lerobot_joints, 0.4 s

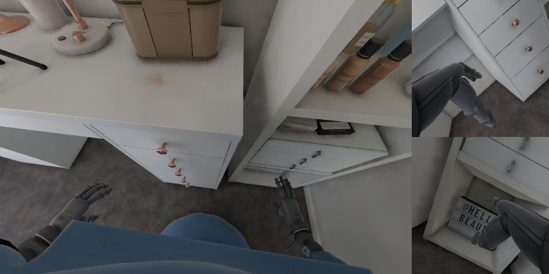R joints 1 44 -40 82 64 36 -12, 398 -315 252, 43 24 -87, 89 0 45, 96, tips 18 22 123, 33 143 96, 6 153 101, -22 144 97. L joints -50 37 16 108 10 25 22, 272 425 383, 37 -8 -92, -90 20 -38, 96, tips 17 13 122, 29 -102 125, 6 -107 125, -18 -107 121. Torso joints 24. Camera 294 9 993, 47 6 -88, 13 -99 0
{"right_j1.pos": 0.7, "right_j2.pos": 44.3, "right_j3.pos": -40.0, "right_j4.pos": 82.0, "right_j5.pos": 64.1, "right_j6.pos": 35.9, "right_j7.pos": -12.1, "right_grip.pos": 100, "right_thumb_x.pos": 18.2, "right_thumb_y.pos": 22.3, "right_thumb_z.pos": 122.8, "right_index_x.pos": 33.3, "right_index_y.pos": 142.8, "right_index_z.pos": 96.2, "right_middle_x.pos": 5.6, "right_middle_y.pos": 152.8, "right_middle_z.pos": 101.4, "right_ring_x.pos": -21.8, "right_ring_y.pos": 143.9, "right_ring_z.pos": 96.8, "left_j1.pos": -49.9, "left_j2.pos": 36.8, "left_j3.pos": 16.1, "left_j4.pos": 107.8, "left_j5.pos": 9.7, "left_j6.pos": 24.9, "left_j7.pos": 22.0, "left_grip.pos": 100, "left_thumb_x.pos": 16.7, "left_thumb_y.pos": 13.2, "left_thumb_z.pos": 121.7, "left_index_x.pos": 28.6, "left_index_y.pos": -101.8, "left_index_z.pos": 124.8, "left_middle_x.pos": 5.6, "left_middle_y.pos": -106.9, "left_middle_z.pos": 124.6, "left_ring_x.pos": -18.0, "left_ring_y.pos": -107.0, "left_ring_z.pos": 121.0, "t1.pos": 24.0}

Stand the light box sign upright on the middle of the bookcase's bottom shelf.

{"done": true}
